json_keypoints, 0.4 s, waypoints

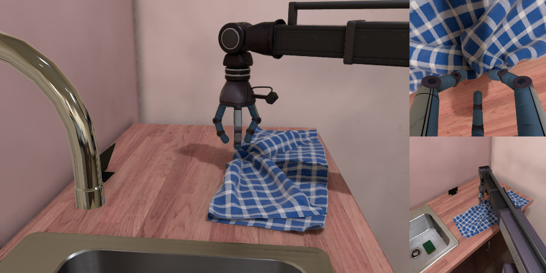R 219 -683 65, 0 1 -100, 97 -24 0, 45, tips 0 -30 147, 26 15 146, -26 15 146. Camera 896 -37 369, -63 -71 -30, -75 66 -1
{"arm": {"points": [219.1, -683.6, 185.5, 187.3, -675.2, 65.6, 250.1, -690.8, 65.3], "thumb": [0.0, -30.3, 146.7], "index": [26.3, 15.1, 146.4], "middle": [-26.3, 15.3, 146.4]}}

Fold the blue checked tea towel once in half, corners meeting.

{"arm": {"points": [172.6, -619.6, 188.0, 142.2, -609.6, 67.9, 203.9, -629.9, 68.1], "thumb": [0.0, -30.4, 146.7], "index": [26.7, 15.8, 146.7], "middle": [-27.0, 15.4, 146.6]}}
